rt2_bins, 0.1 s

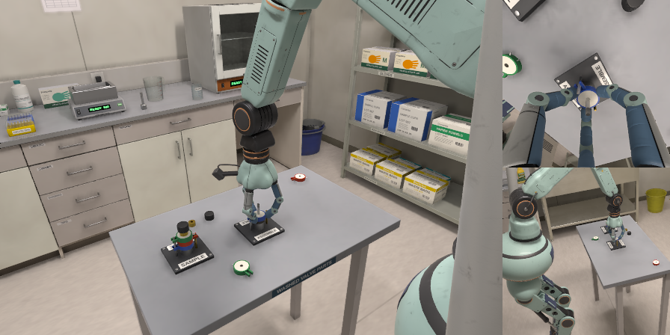R 444 84 50, -1 0 -100, 52 -85 0, 30, tips 0 -21 146, 22 13 146, -20 11 146. Base. Camera -145 427 524, 78 -43 -45, -50 -86 -3

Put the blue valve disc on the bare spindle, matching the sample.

0 128 128 125 128 128 128 227 128 128 128 128 128 128 128 128 128 128 128 128
